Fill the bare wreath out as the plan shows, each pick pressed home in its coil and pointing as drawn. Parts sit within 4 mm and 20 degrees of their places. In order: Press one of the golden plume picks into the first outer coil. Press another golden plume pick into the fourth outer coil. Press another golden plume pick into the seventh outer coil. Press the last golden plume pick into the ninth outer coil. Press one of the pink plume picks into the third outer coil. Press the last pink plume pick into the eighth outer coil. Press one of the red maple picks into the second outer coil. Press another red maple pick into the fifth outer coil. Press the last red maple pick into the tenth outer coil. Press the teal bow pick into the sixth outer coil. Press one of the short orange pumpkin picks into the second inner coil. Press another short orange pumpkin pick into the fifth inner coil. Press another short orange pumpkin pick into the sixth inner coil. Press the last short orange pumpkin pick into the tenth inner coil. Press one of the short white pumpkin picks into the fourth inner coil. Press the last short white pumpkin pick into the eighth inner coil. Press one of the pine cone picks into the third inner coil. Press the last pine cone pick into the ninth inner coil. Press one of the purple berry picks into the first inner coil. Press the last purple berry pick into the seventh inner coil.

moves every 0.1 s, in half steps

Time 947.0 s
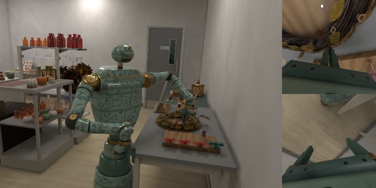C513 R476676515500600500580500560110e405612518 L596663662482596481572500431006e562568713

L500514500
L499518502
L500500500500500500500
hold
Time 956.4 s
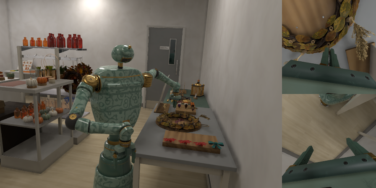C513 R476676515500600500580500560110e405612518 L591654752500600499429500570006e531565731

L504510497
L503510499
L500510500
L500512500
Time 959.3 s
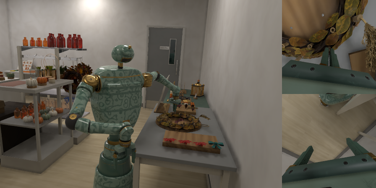C513 R476676515500600500580500560110e405612518 L591663752500600500429500570006e533570730

L497496501
hold
hold
hold
L500498500500500500520
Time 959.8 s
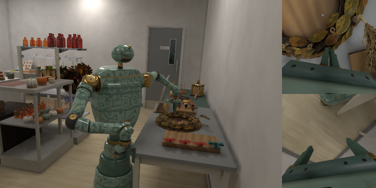C513 R476676515500600500580500560110e405612518 L591663752500600500429500570006e533570730

hold
hold
hold
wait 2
L501468498
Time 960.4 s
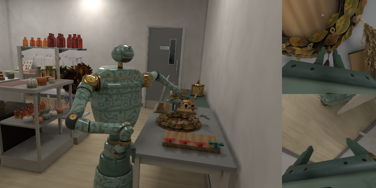C513 R476676515500600500580500560110e405612518 L591663752500600500429500570026e533570730

L501436494500502500500
L501414467501516498500
L505414433503532495500
L512438398505548494500e471446499
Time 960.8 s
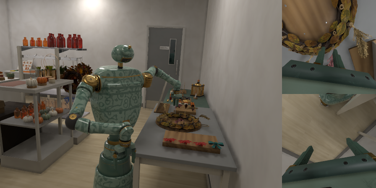C513 R476676515500600500580500560110e405612518 L592646743503600501440500580026e529558731

L516470373505560491494e488470498
L519490363504564488500e499486497
L518498361504566488500e508496497
L517500358501566489500e520508497
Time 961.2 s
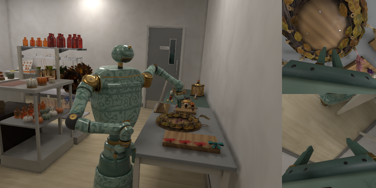C513 R476676515500600500580500560110e405612518 L596644715511599503482499598020e528554730

L517498358499566488500e527516496
L517498358497566487500e536518492
L516500360496564487500e545522487
L515500357495564488500e553526485
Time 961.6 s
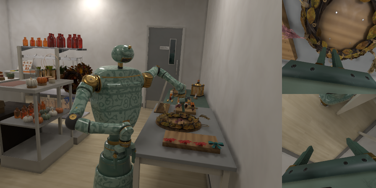C513 R476676515500600500580500560110e405612518 L600643685520598494529500596020e535557728

L515498357495564488500e564530477
L515498357492566489500e566530473
L514498359491566491500e569530466
L513498358489564490500e576530454
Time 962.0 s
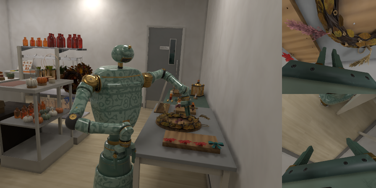C513 R476676515500600500580500560110e405612518 L603643655521596480570500571020e549564722

L511498357488564492500e578528446
L510498359488564494500e574530439
L510498359488564494500e575526429
L510500359487564495500
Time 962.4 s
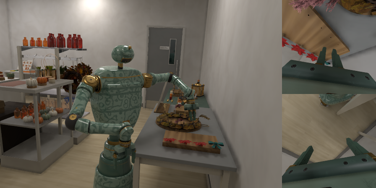C513 R476676515500600500580500560110e405612518 L605643625512593464595500532020e566570709

L510496359486564497500
L508500362488564498500
L507504364488562498500
L507526373488558501500e549528379
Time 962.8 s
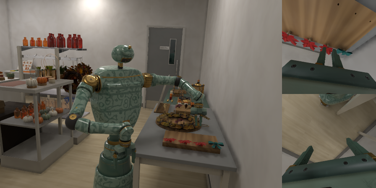C513 R477676515500600500580500560110e405612518 L607643596493589454599500486020e580575688

L504552392490550502500e537530382
L504566432493532501500
L502566470496514500500
L503540495
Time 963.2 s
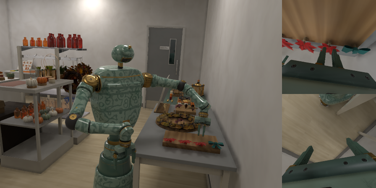C513 R477676515500600500580500560110e405612518 L607656583482587453594500466020e585582669

L501516503
L501502503500500500500
hold
hold
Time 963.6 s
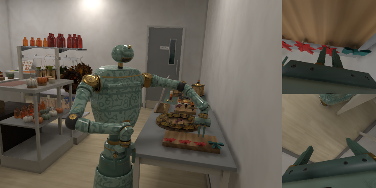C513 R476676515500600500580500560110e405612518 L607657583482587453594500466020e585583668

hold
L499498502
L499498502
L499498502
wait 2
L500524500
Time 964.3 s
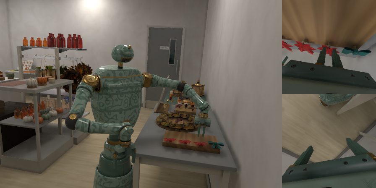C513 R476676515500600500580500560110e405612518 L607657584483587453594500466020e585583669

L500548500
L497558494
L495550488
L493530483
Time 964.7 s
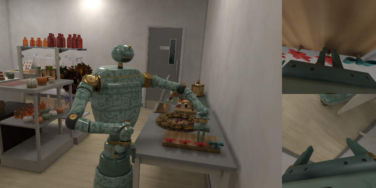C513 R477676515500600500580500560110e405612518 L607668582482587453594501466020e584588665

L493512483
L495502488
hold
hold
L500498500
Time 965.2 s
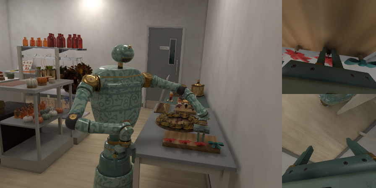C513 R476676515500600500580500560110e405612518 L606669580482587453594501466020e584589662

L500498500498500499494
hold
L499500502500500500496
hold
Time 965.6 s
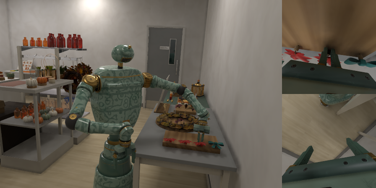C513 R476676515500600500580500560110e405612518 L606669580483586453594500466012e584589663

L500494500501500498496
L500468500
L499434502500500500496
L501400507499498502500e506450532
